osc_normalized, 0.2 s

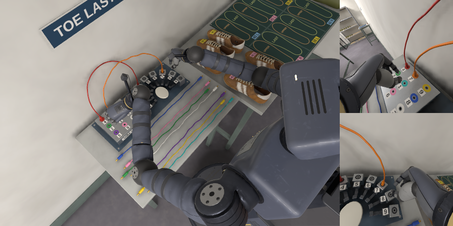R 670 -169 126, 19 26 -95, 89 -44 6, 5, tips 15 33 124, 16 62 125, 6 44 74, -10 41 65, -21 39 59. L 654 222 122, 36 9 -93, -14 -98 -15, 4, tips 15 -33 125, 16 -61 126, 7 -44 74, -9 -40 66, -21 -39 60. Base. Camera 110 329 1056, 35 -29 -89, -69 -73 -3

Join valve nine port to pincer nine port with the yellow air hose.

[-0.148, -0.044, 0.044, -0.158, 0.030, 0.056, 0.90, 0.000, 0.000, 0.000, 0.000, 0.000, 0.000, 0.000, 0.000, 0.000, 0.000, 0.000, 0.000, 0.000, 0.000, 0.000, -0.182, 0.031, 0.044, 0.107, 0.140, -0.143, 0.91, 0.000, 0.000, 0.000, 0.000, 0.000, 0.000, 0.000, 0.000, 0.000, 0.000, 0.000, 0.000, 0.000, 0.000, 0.000, 0.000, 0.000, 0.000]
